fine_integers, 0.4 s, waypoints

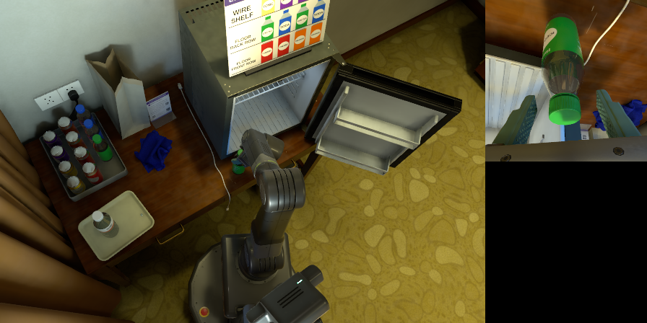R 444 49 920, 29 35 -89, -76 65 1, 65. Base. Camera -166 204 2343, 38 -10 -92, -6 -99 9
44409,4893,92027,-11344,24556,2781,6481,0,0,0

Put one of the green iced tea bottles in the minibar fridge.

44431,5129,91321,-12084,20651,5323,6481,1,-3,0
